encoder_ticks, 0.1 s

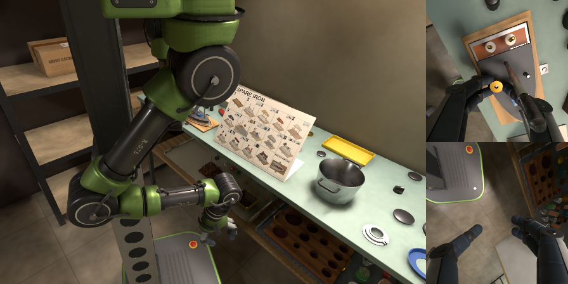R joints -3 -48 130 0 -104 1, 161 -216 2, 31 1 -95, 95 4 31, 49, tips 0 -34 146, 12 32 147, -12 32 147. L joints 74 -4 110 38 -92 113, 249 561 56, -1 0 -100, 100 2 -1, 12, tips 0 16 145, 12 -13 146, -12 -12 146. Torso joints 677. Base. Camera -56 -688 775, 27 76 -59, 95 -30 4
2014,1500,3530,2050,863,2057,49,0,-34,146,12,32,147,-12,32,147,2887,2007,3295,2476,1003,3338,12,0,16,145,12,-13,146,-12,-12,146,677,0,0,2048

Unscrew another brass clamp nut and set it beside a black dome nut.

2013,1500,3530,2050,863,2058,50,0,-34,146,12,33,147,-12,33,147,2846,1952,3349,2316,1210,3677,0,0,7,141,12,-6,143,-12,-3,143,677,0,0,2048
